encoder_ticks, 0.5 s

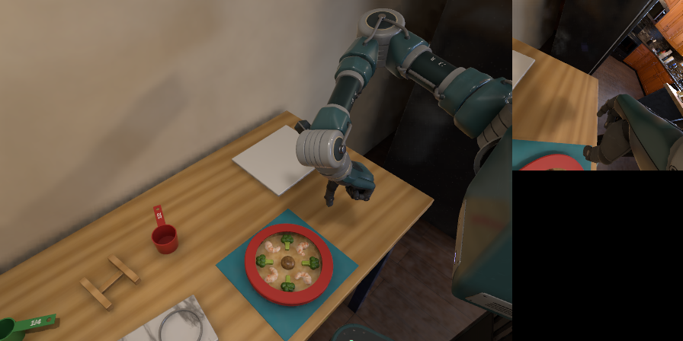R joints 98 35 -109 127 -69 102 41, 306 -120 997, 0 3 -100, -65 -76 -2, 40, tips 15 9 124, 15 84 125, 6 44 74, -10 41 66, -21 39 60. Torso joints 745. Base. Camera 262 422 1603, 32 -62 -72, -89 -46 0
3161,2442,813,3490,1265,3203,2514,40,15,9,124,15,84,125,6,44,74,-10,41,66,-21,39,60,745,0,0,2048

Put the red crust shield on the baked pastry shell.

done
